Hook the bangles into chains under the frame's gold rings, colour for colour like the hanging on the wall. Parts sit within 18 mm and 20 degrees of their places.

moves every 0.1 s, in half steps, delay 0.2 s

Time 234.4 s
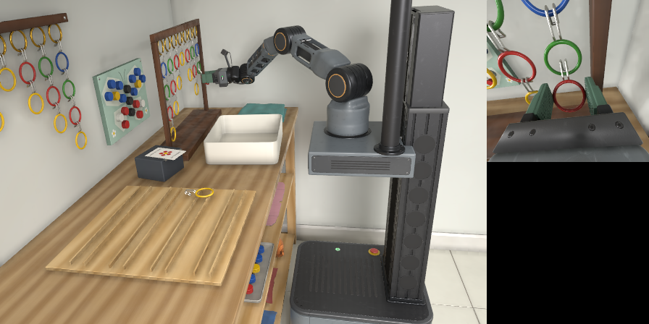C524 R446596710401503514514499599054e538554642

R504508499
hold
hold
hold
hold
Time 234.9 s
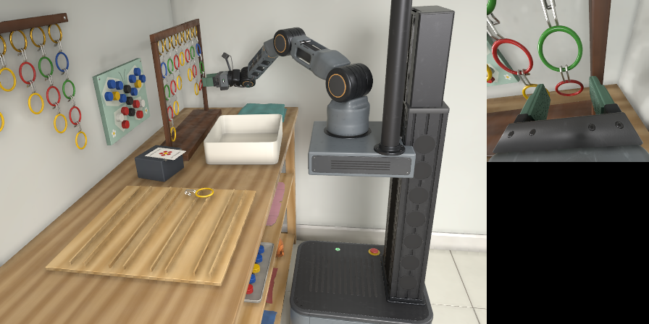C524 R447599710401503514514500599067e538555643

hold
hold
R525498496
R548494489499500497500
R565476471497498490500
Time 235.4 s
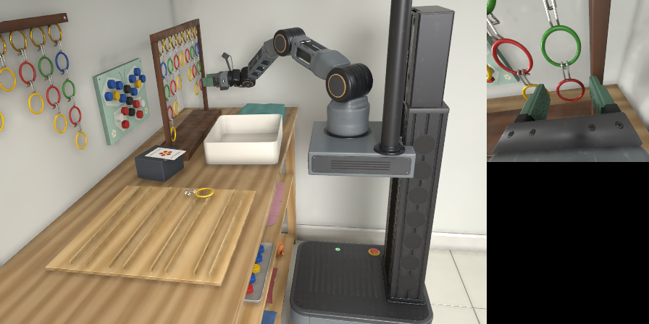C524 R447599710401503514514499599067e539553643

R567460451493496483500
R561446432493494478500
R552446421490494473500
R545454410491494470500
R542462402491494470500
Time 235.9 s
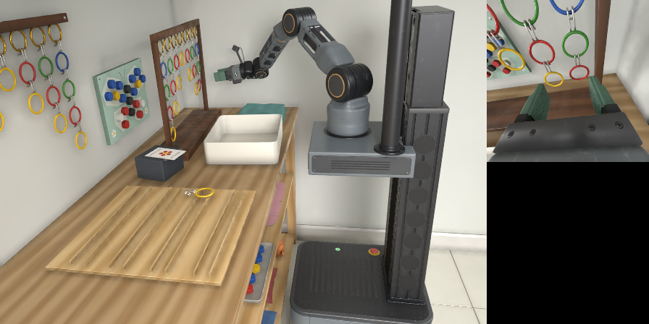C524 R464589698402517511512503599067e550529632

R537472396489492469500
R532484393489492469500
R525494388489492471500
R516502385487492470500
R507510386488492468500
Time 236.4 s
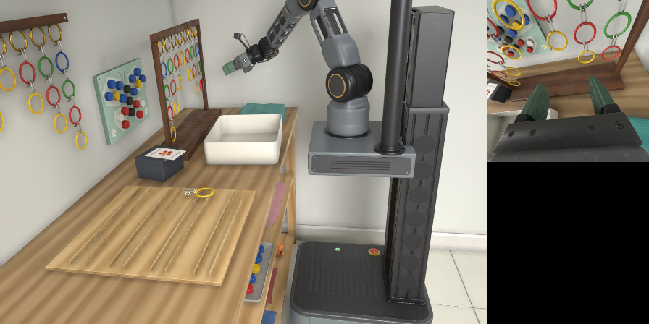C524 R474582671410544504508509599067e560511610

R499516386488492468500
R492520387489490471500
R485522387491490471500
R480522390493492472500
R480522390494492473500
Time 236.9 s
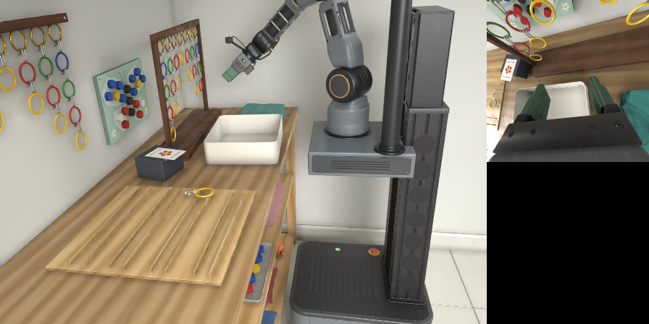C524 R475586640427567491505518598067e564506595

R480522392494494473500
R479522394496494473500
R482524392497494472500
R486524392495494471500
R486524392495494471500
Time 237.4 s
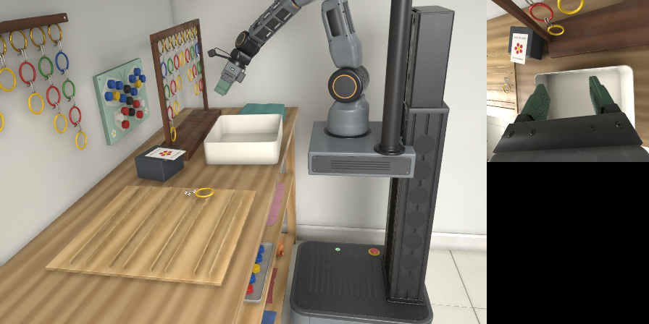C524 R469592610448584485504520598067e561506589

R486522392496496469500
R482522392498498470500
R478522396498498470500
R474524396498500470500
R472526396500502470500
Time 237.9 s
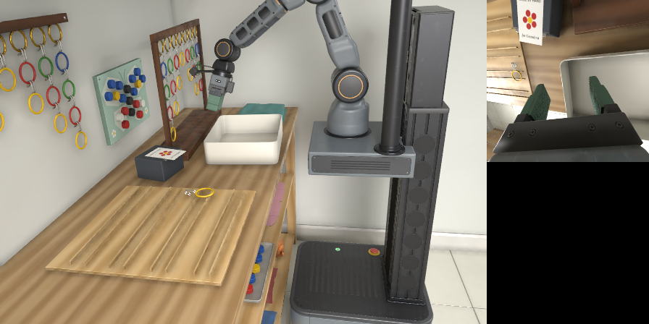C524 R465599580474595482507520598067e549509583

R474528396501502471500
R478530397501504473500
R482532399501504473500
R486536398503502472500
R492542398503502472500
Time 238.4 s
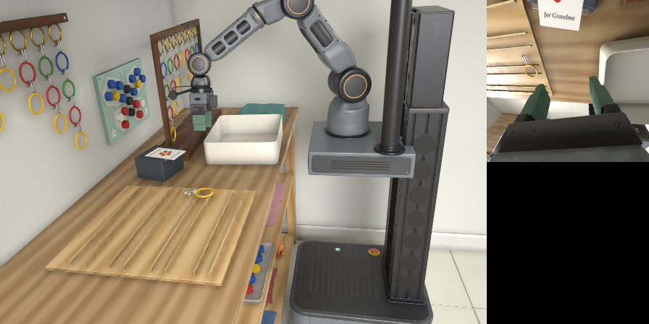C524 R458606552501599484514516598067e531521572

R500546401505504474500
R509548404506502475500
R516552410506502475500
R519556424505502479500
R521552444503500484500
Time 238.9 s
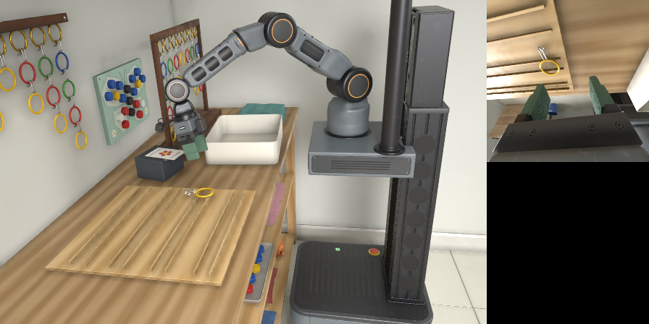C524 R458618525526596489519506598067e518541557

R516542465503500491500
R510530482501500496500
R504516493
hold
R500500500500500500500
